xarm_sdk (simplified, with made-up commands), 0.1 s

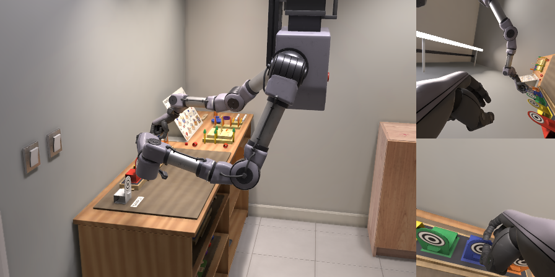R 673 -417 114, 2 26 -96, 98 -20 -3, 0, tips 15 39 108, 21 50 109, 5 45 63, -12 43 55, -28 40 51. L 557 112 258, 62 -68 -40, 21 63 -74, 19, tips 14 -30 124, 22 -63 125, 5 -64 125, -11 -40 66, -27 -38 59. Base. Camera -37 1751 853, 20 -93 -31, -98 -21 0
right.set_servo_cartesian([672.7, -416.8, 114.4, -178.0, -15.3, 77.9])
right.set_gripper_position(0)
right.move_thumb(15.1, 39.2, 108.1)
right.move_index(21.1, 50.3, 109.3)
right.move_middle(5.0, 44.7, 62.9)
right.move_ring(-11.8, 43.1, 55.5)
right.move_little(-27.7, 40.1, 50.8)
left.set_servo_cartesian([557.1, 112.3, 258.5, -118.3, 32.4, -153.9])
left.set_gripper_position(164)
left.move_thumb(14.5, -30.0, 124.3)
left.move_index(21.9, -63.4, 125.5)
left.move_middle(5.0, -63.6, 125.1)
left.move_ring(-11.3, -39.9, 65.8)
left.move_little(-27.0, -37.6, 59.1)
base.move(0.0, 0.0, 0.0)

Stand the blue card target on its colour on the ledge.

right.set_servo_cartesian([673.1, -416.9, 110.6, -178.2, -14.9, 78.0])
right.set_gripper_position(2)
right.move_thumb(19.3, 57.8, 96.8)
right.move_index(20.2, 33.2, 95.8)
right.move_middle(5.0, 44.8, 62.8)
right.move_ring(-11.7, 43.1, 55.4)
right.move_little(-27.5, 40.2, 50.7)
left.set_servo_cartesian([557.2, 112.2, 258.6, -118.3, 32.4, -153.9])
left.move_thumb(14.6, -29.5, 124.2)
left.move_index(21.8, -63.4, 125.5)
left.move_middle(5.0, -63.5, 125.1)
left.move_ring(-11.4, -39.9, 65.9)
left.move_little(-27.3, -37.7, 59.0)
base.move(0.0, -0.2, 0.0)
